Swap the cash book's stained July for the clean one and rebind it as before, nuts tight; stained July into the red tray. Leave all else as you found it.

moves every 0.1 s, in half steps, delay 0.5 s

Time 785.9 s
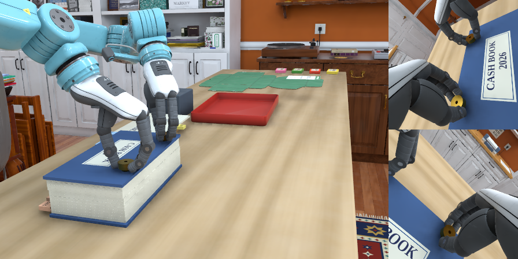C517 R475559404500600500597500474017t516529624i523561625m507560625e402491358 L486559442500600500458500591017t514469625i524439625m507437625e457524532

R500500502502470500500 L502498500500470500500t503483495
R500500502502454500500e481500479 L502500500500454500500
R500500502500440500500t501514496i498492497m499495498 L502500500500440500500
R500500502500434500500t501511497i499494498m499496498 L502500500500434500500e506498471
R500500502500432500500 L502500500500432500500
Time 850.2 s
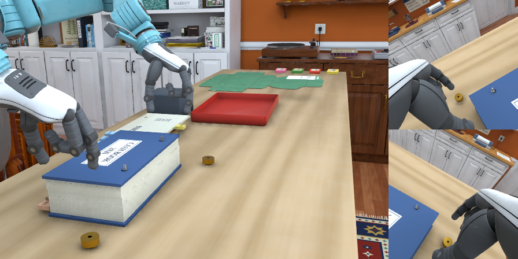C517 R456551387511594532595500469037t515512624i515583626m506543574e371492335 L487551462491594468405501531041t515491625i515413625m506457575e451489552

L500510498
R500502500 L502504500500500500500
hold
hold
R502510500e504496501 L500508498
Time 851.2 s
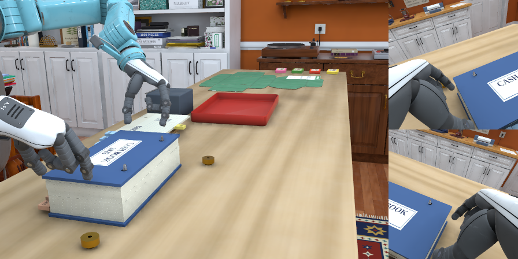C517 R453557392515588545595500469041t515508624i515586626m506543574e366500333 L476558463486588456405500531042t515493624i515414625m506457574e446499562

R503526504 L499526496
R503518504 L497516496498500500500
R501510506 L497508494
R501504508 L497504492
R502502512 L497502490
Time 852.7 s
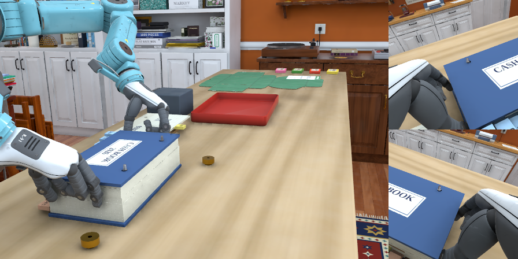C517 R455569397515589544595500467041t510508624i512586625m506543574e373506335 L476569460487589456404500529042t509492623i512413625m506457574e450505557

R500486516t513498501 L483488470t517500501
Rt515498501i507498501 Lt510500501i504502501m500500499
Ri507497501 Lt507500500i503501500
R505492530t517498500i508497501 L489490483
R505492536t518498500 L490492489m500500499
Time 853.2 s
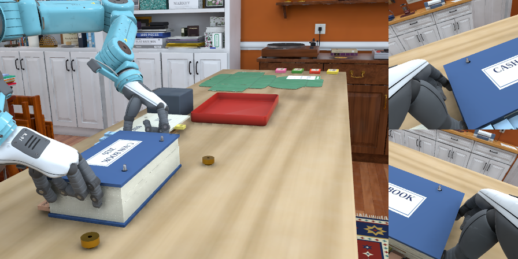C517 R455569397514589542594501466041t509509624i512587625m506543574e374506335 L475569459487589457404500528042t508491624i512413625m506457574e450504557

R505492534t509498500i504497501m500500499
Rt506499500i503498500 L489492483t508501501i503504501
R506492523m500500498 L490492477
R507492519t506500501i503498501 L492492475
hold
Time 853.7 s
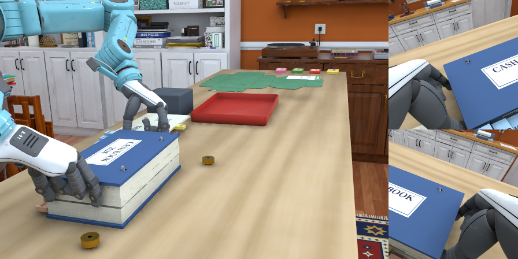C517 R455569396515590542594501466042t510508624i513586625m506543574e373505335 L475568459487589457404499528041t507490623i512411625m506457573e451504556

R503492522i503498501
R498492525t507500500 L483494480
R494492525 L477494481
R494492525 L479492483
hold
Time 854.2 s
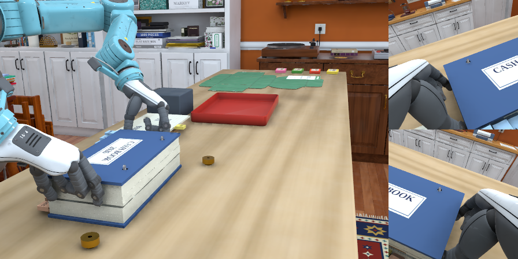C517 R455569397515589542594501466042t508508624i512586625m506543573e374505335 L476568459487589457404499528042t508491624i512412625m506457573e450504556

R504494524 L489492479
R505492521 L491492479
R506486523 L491488479
R504480524 L489480479
R502472524 L489470481
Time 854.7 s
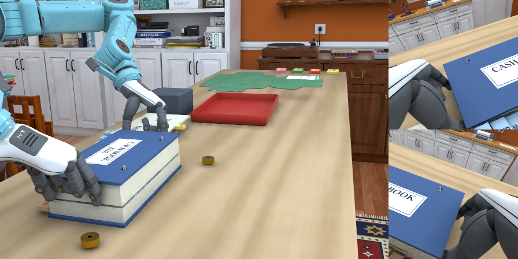C517 R454569397515589542594501466041t508510624i512588625m506543572e374505335 L475568459487589457404499528041t508490624i512411625m506457573e450504557

R502466524 L487464482
R502468524 L487468482e501480496
R504474524 L489476479
R503482522 L489484479
hold
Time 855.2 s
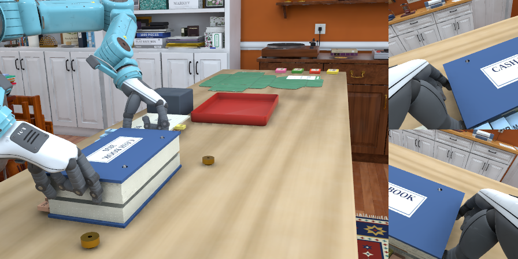C517 R455567396515589542594501465041t508510624i512588625m506543572e374505335 L475567459487589457404499528041t508490624i512411625m506457573e450504557

hold
R502492524
R502490524
R502486524 L487486482
R502480524 L487480482
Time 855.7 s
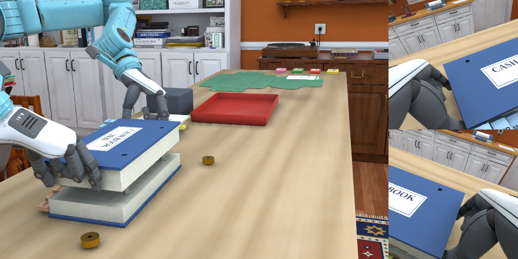C517 R455563396515589542594501465041t508510624i512588625m506543572e373502335 L475562459487589457404499528041t508490624i512411625m506457573e450500557

R502470524 L487470482
R504462524e505478503 L489462479
R507458521e505474503 L495456479
R515458518e511476508 L504456475496510499500
R530464514506494497500 L520464471
R540470512 L531472467494510499500
R538480512 L527482468494510501500
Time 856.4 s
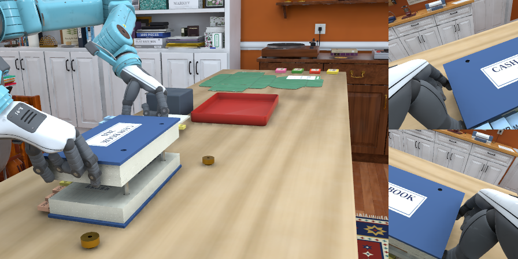C517 R455560397515589542594501465041t508510624i512588625m506543572e373501335 L475560459487589457404499528041t508490624i512411625m506457573e449499557

R530486514 L518486471
R517488520 L502488475
R508490523504494497500
hold
hold
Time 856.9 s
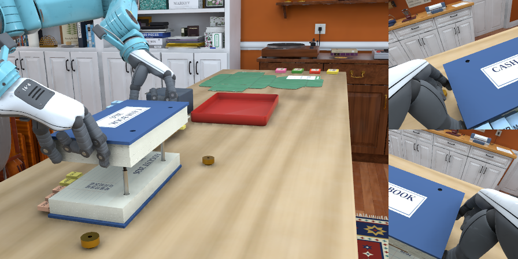C517 R459553395515589543593501465041t508510623i512588625m506543572e374496336 L480552457487589457404499528041t508490624i512411625m506457573e450494555

B500501500
B500504500
B500510500
B500517500
B501524501
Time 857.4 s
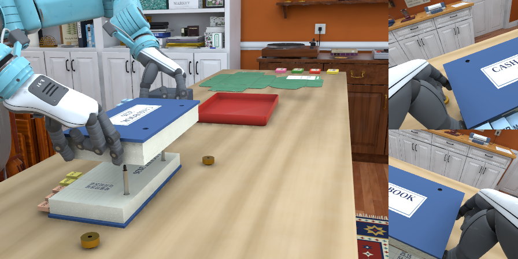C517 R464551394515589542593501464041t507510623i512588625m506543572e377496337 L485551456486589457404499529041t508490624i512411625m506457573e451493554

B501531501
B501537501
B501542500
B501548501
B501553501
